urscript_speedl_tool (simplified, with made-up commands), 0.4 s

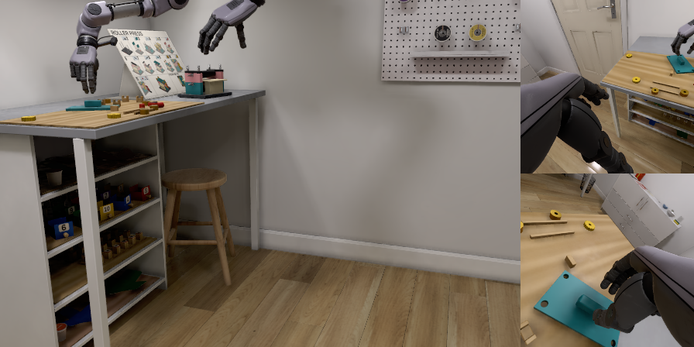R -545 125 1652, 0 100 0, 8 0 -100, 32, tips 15 23 125, 23 71 126, 5 71 125, -11 40 66, -27 38 59. L -99 -5 1388, -17 91 38, 89 -3 45, 96, tips 15 12 123, 26 -105 124, 5 -106 125, -16 -106 122, -40 -102 103. Base. Camera 998, 0 24 97, 100 1 0

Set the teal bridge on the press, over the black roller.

right: speedl(in_tool([0.000, 0.000, 0.031, 0.00, 0.00, 0.00]), a=5)
right: rq_move(169)
right: set_thumb([0.000, 0.000, 0.000])
right: set_index([0.000, 0.000, 0.000])
right: set_middle([0.000, 0.000, 0.000])
right: set_ring([0.000, 0.000, 0.000])
right: set_little([0.000, 0.000, 0.000])
left: speedl(in_tool([0.000, 0.000, 0.000, 0.00, 0.00, 0.00]), a=5)
left: rq_move(0)
left: set_thumb([0.000, 0.000, 0.000])
left: set_index([0.000, 0.000, 0.000])
left: set_middle([0.000, 0.000, 0.000])
left: set_ring([0.000, 0.000, 0.000])
left: set_little([0.000, 0.000, 0.000])
set_base([0.000, 0.000, 0.000])
